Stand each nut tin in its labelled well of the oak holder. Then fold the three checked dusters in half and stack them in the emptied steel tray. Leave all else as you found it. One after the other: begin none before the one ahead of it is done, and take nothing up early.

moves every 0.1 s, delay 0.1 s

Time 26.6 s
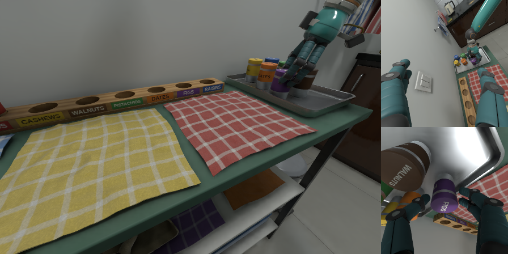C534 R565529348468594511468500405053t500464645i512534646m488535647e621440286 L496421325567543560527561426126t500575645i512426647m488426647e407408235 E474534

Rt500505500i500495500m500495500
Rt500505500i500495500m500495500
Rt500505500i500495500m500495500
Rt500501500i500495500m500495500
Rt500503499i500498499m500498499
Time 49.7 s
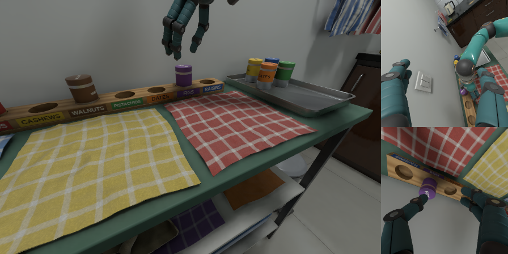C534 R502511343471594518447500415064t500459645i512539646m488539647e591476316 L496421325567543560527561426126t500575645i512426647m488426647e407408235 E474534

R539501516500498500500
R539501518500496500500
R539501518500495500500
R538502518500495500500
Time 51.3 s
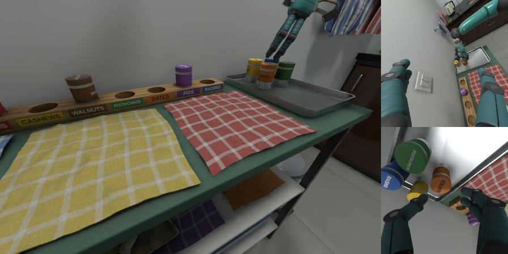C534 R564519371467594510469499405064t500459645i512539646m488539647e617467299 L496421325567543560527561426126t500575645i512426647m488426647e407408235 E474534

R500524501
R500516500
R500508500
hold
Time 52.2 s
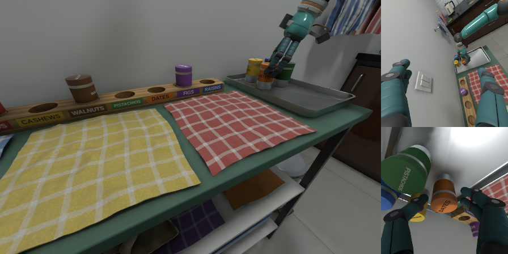C534 R564528371468594511469500405058t500461645i512537646m488537647e617470299 L496421325567543560527561426126t500575645i512426647m488426647e407408235 E474534

Rt500505500i500495500m500495500
Rt500505500i500495500m500495500
Rt500505500i500495500m500495500
Rt500505500i500495500m500495500
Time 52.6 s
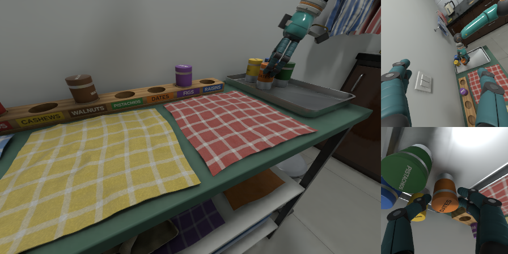C534 R564528372468594511469500405047t500467645i512531646m488532647e617470299 L496421325567543560527561426126t500575645i512426647m488426647e407408235 E474534

Rt500505500i500495500m500495500
Rt500505500i500495500m500495500
Rt500503499i500498499m500498499
Rt500509498i500494499m500493498
Rt500515496i500490498m500488497
Rt500517495i500488497m500487497
Rt500517495i500487497m500486497
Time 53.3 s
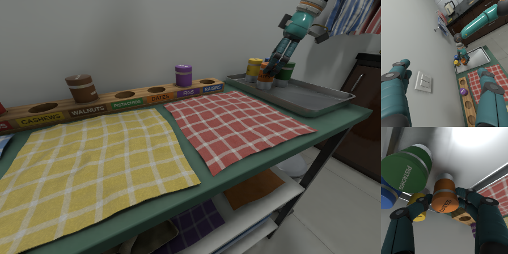C534 R564528372468594511469500405040t500471645i512528646m488529647e617470299 L496421325567543560527561426126t500575645i512426647m488426647e407408235 E474534

hold
hold
R500494500
R500486500
R499476500500500501500
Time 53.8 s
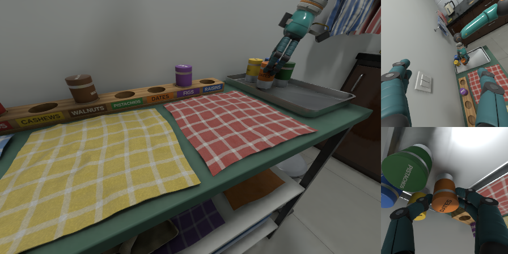C534 R564526372468594511469501405040t500471645i512528646m488529647e617469299 L496421325567543560527561426126t500575645i512426647m488426647e407408235 E474534

R497471498
R492473496
R484479493500501500500
R476488489
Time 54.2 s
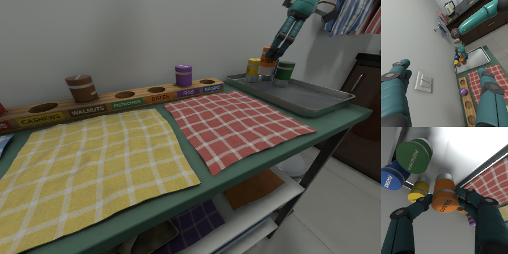C534 R559514369468594511468500405040t500471645i512528646m488529647e617464299 L496421325567543560527561426126t500575645i512426647m488426647e407408235 E474534

R470495485
R466499484500501501500
R465500484
R465500484
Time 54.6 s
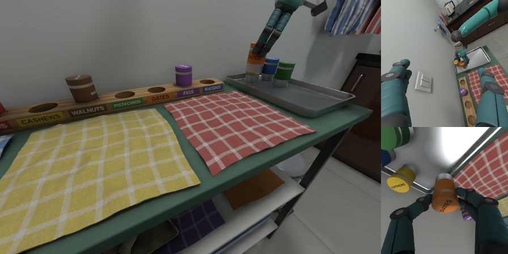C534 R546514363467594512467500406040t500471645i512528646m488529647e615465301 L496421325567543560527561426126t500575645i512426647m488426647e407408235 E474534

R465500484
R465500484
R465500484499501500500
R465500484
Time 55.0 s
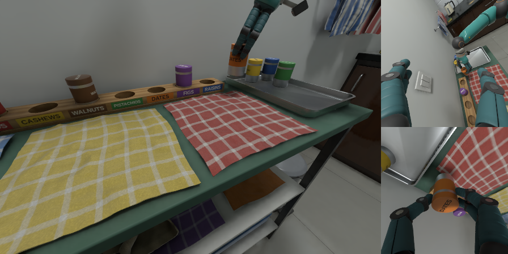C534 R529514355468594512466500406040t500471645i512528646m488529647e609469306 L496421325567543560527561426126t500575645i512426647m488426647e407408235 E474534

R465500484500501500500
R465500483
R465500483
R465500484
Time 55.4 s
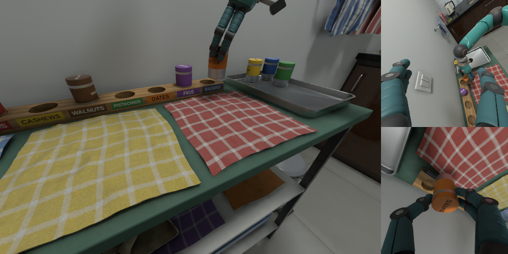C534 R516514349468594512465500406040t500471645i512528646m488529647e601474311 L496421325567543560527561426126t500575645i512426647m488426647e407408235 E474534

R465500484500501501500
R466500484
R466500483
R466500484500501500500
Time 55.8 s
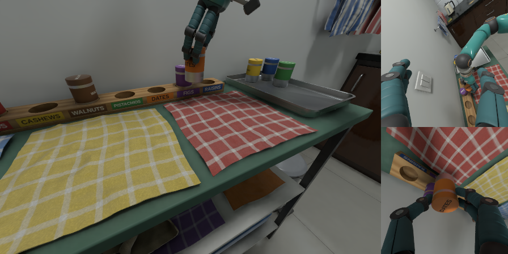C534 R501514342467594513464500407040t500471645i512528646m488529647e590478317 L496421325567543560527561426126t500575645i512426647m488426647e407408235 E474534

R466500487
R468500494
R470501503
R473503513
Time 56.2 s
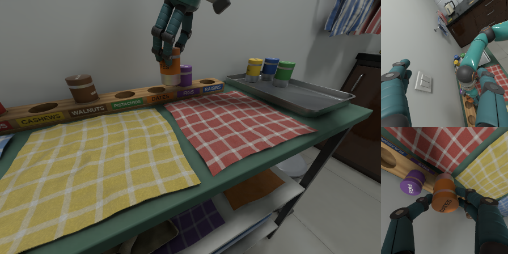C534 R486514339468594513464500407040t500471645i512528646m488529647e576480321 L496421325567543560527561426126t500575645i512426647m488426647e407408235 E474534

R476504521
R481506522500500500500
R487510518
R493511510
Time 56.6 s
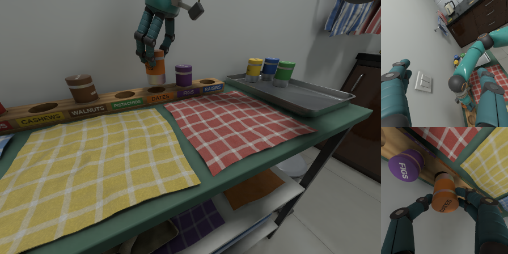C534 R477518348468594512464500407040t500471645i512528646m488529647e566481322 L496421325567543560527561426126t500575645i512426647m488426647e407408235 E474534

R498510504
R501506501
hold
R500500499
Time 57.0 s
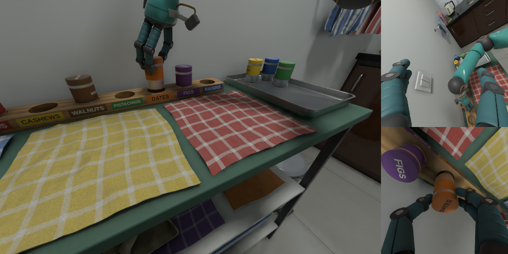C534 R477520349468594513464500407040t500471645i512528646m488529647e566483322 L496421325567543560527561426126t500575645i512426647m488426647e407408235 E474534

hold
hold
R500501499
R500502499500500499500
R500504499
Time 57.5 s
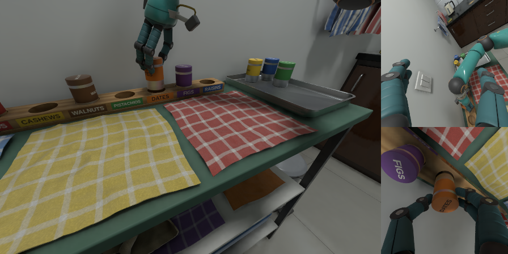C534 R477521348468594513464500407040t500471645i512528646m488529647e566483322 L496421325567543560527561426126t500575645i512426647m488426647e407408235 E474534

R500504500
R500505500
R500505500
R500505500
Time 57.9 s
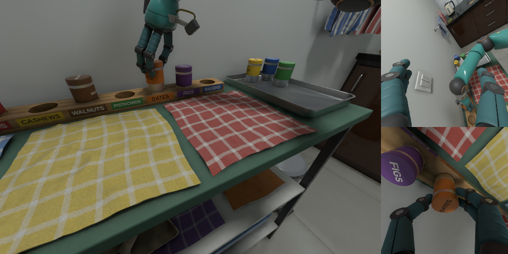C534 R477523348468594513464500407040t500471645i512528646m488529647e566484322 L496421325567543560527561426126t500575645i512426647m488426647e407408235 E474534

R500505500
R500505500
R500505500
R500505500
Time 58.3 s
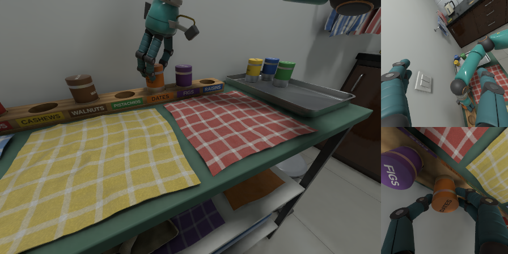C534 R477525348469594513464500407040t500471645i512528646m488529647e566485321 L496421325567543560527561426126t500575645i512426647m488426647e407408235 E474534

R500505500
R500505500
R500505500
R500505500
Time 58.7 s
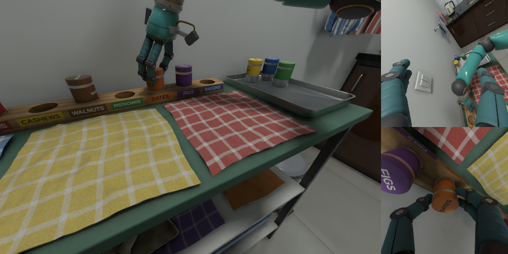C534 R477527348468594513464500407040t500471645i512528646m488528647e566486321 L496421325567543560527561426126t500575645i512426647m488426647e407408235 E474534

R500500500
hold
R500500500
hold
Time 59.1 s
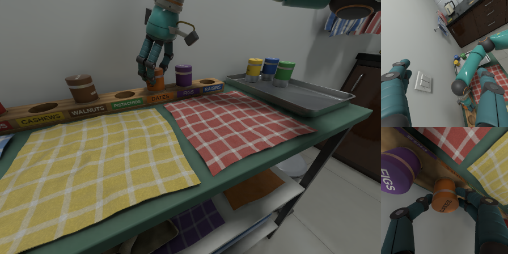C534 R477527348468594513464500407040t500471645i512528646m488529647e566486321 L496421325567543560527561426126t500575645i512426647m488426647e407408235 E474534

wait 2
Rt500513496i500489497m500489497
Rt500505499i500496499m500496499
Rt500499500i500501500m500501500
Rt500498500i500502500m500502500
Rt500497500i500503500m500503500
Rt500496500i500504500m500504500
Rt500490500i500510500m500510500
Rt500492500m500508500
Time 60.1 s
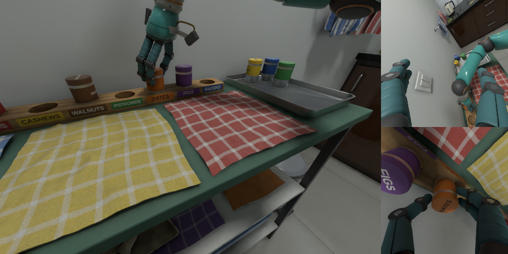C534 R477527348468594513464500407049t500466645i512532646m488533647e566486321 L496421325567543560527561426126t500575645i512426647m488426647e407408235 E474534

hold
hold
hold
hold
R500493500
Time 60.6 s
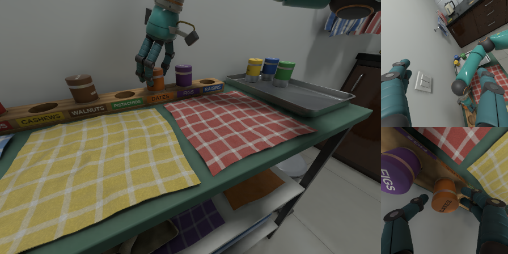C534 R477527348468594513464500407063t500459645i512539646m488539647e566486321 L496421325567543560527561426126t500575645i512426647m488426647e407408235 E474534

R501485500
R502476500
R505472500
R513475502500502500500
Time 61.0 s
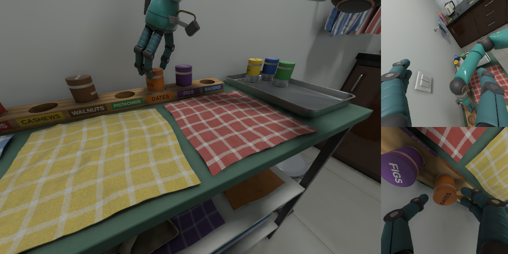C534 R478520348468594513464500407063t500459645i512539646m488539647e566482322 L496421325567543560527561426126t500575645i512426647m488426647e407408235 E474534

R523482504500503500500
R532490505499504500500
R538496506499504500500
R540498506500504500500
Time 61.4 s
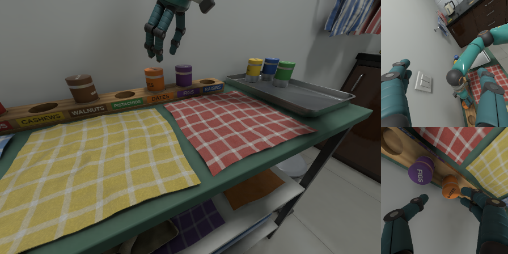C534 R489513350469594514459500409063t500459645i512540646m488539647e578479321 L496421325567543560527561426126t500575645i512426647m488426647e407408235 E474534

R540498506500504500500
R540498506500504500500
R540498506500504500500
R540499506500505500500
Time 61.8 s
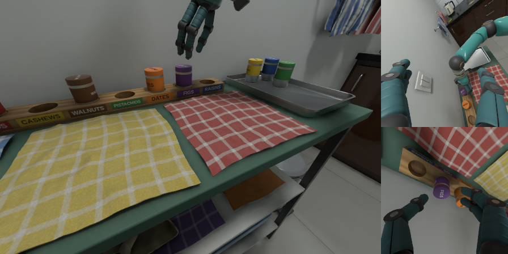C534 R509512353470594516453500412063t500459645i512540646m488539647e593475315 L496421325567543560527561426126t500575645i512426647m488426647e407408235 E474534

R540498506500505500500
R541498507500504500500
R540498507500504500500
R539499508
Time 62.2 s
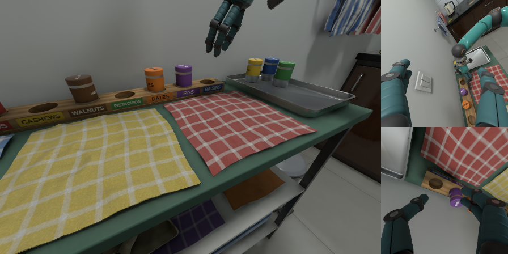C534 R524511356471594518448500415063t500459645i512540646m488539647e607470308 L496421325567543560527561426126t500575645i512426647m488426647e407408235 E474534

R539500510
R539501513
R538502515500499500500
R538502516
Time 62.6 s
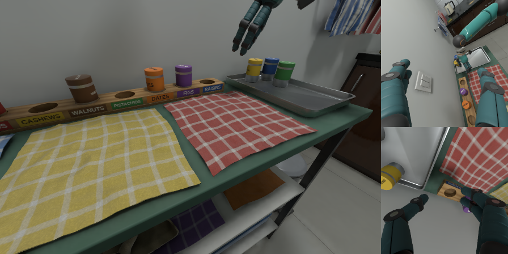C534 R543512361471594518447500415063t500459645i512540646m488539647e615464300 L496421325567543560527561426126t500575645i512426647m488426647e407408235 E474534

R538502516500498500500
R537502516500498500500
R537502516500498499500
R538502515500498499500
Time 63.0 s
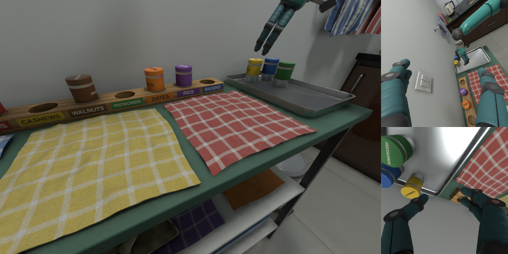C534 R558512368470594517449500414063t500459645i512540646m488539647e619460297 L496421325567543560527561426126t500575645i512426647m488426647e407408235 E474534

R538502515500498500500
R537503515
R534506514500499500500
R527513511500498499500
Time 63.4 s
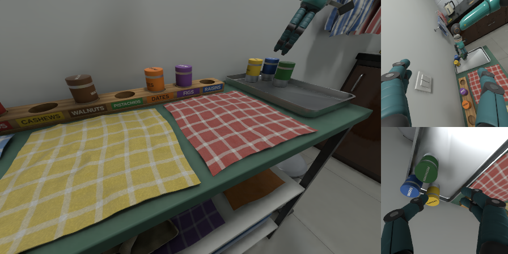C534 R574513374470594516451499413063t500459645i512540646m488539647e620461296 L496421325567543560527561426126t500575645i512426647m488426647e407408235 E474534

R519521508
R510527505
R504529502
R501523500
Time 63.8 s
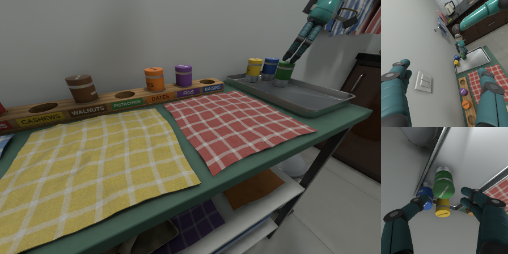C534 R581523377470594516453500412063t500459645i512540646m488539647e619466296 L496421325567543560527561426126t500575645i512426647m488426647e407408235 E474534

R500515500
R500507500
hold
hold
